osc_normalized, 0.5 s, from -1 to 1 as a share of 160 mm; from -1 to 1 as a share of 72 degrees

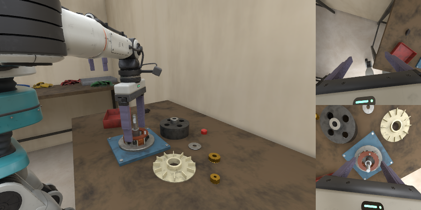R 298 -423 57, 0 0 -100, -92 -38 0, 98. L 500 80 240, 0 0 -100, 0 -100 0, 128. Base. Camera -35 -801 292, 74 61 -29, 63 -78 -5

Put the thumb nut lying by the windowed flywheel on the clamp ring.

[0.059, -0.011, 0.489, -0.001, -0.003, 0.018, -0.53, 0.000, 0.000, 0.000, 0.000, 0.000, 0.000, -1.00, 0.000, 0.000, 0.000]
